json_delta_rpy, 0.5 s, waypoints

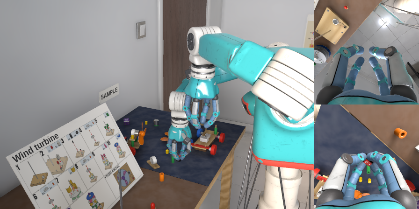R 373 77 68, 0 1 -100, 95 -30 0, 14, tips 0 -10 123, 10 0 123, 0 18 123, -12 0 122. L 268 322 327, 1 0 -100, -22 -97 0, 18, tips 0 16 123, 16 0 124, 0 -16 123, -16 0 124. Base. Camera 163 1103 689, 25 -89 -37, -96 -27 -1

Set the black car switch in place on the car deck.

{"right": {"position": {"x": -12.5, "y": -41.3, "z": 27.9}, "rotation": {"roll": -0.1, "pitch": 0.1, "yaw": 33.2}, "grip": 0.00, "thumb": {"thumb_x": 0.0, "thumb_y": 8.6, "thumb_z": -4.8}, "index": {"index_x": -12.6, "index_y": 0.0, "index_z": -6.8}, "middle": {"middle_x": 0.0, "middle_y": -12.5, "middle_z": -5.8}, "ring": {"ring_x": 10.5, "ring_y": 0.0, "ring_z": -5.4}}, "left": {"position": {"x": -0.2, "y": -0.2, "z": 0.1}, "thumb": {"thumb_x": 0.0, "thumb_y": -0.1, "thumb_z": 0.0}, "index": {"index_x": -0.5, "index_y": 0.0, "index_z": 0.1}, "middle": {"middle_x": 0.0, "middle_y": -0.5, "middle_z": 0.1}, "ring": {"ring_x": -0.1, "ring_y": 0.0, "ring_z": 0.0}}, "base": {"forward": -0.1, "left": 0.0, "turn_left": 0.0}}
